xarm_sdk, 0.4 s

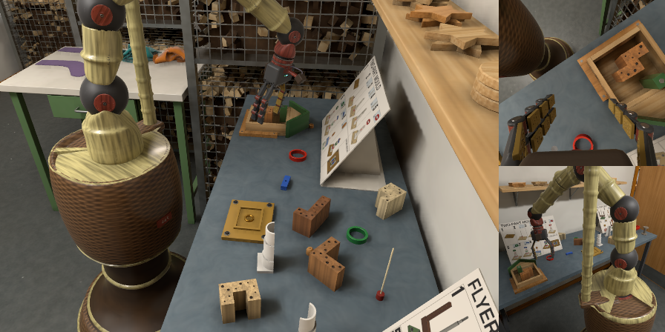R 309 414 114, -20 -10 -97, 5 99 -11, 99. Base. Camera 947 -588 701, -48 68 -56, 82 58 -1
arm.set_servo_cartesian([309.3, 414.1, 114.5, -173.6, -11.4, 176.1])
arm.set_gripper_position(639)
base.move(0.0, 0.0, 0.0)

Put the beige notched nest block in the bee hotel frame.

arm.set_servo_cartesian([332.4, 365.9, 119.5, -170.7, -8.3, 158.3])
base.move(0.1, 0.3, 0.0)
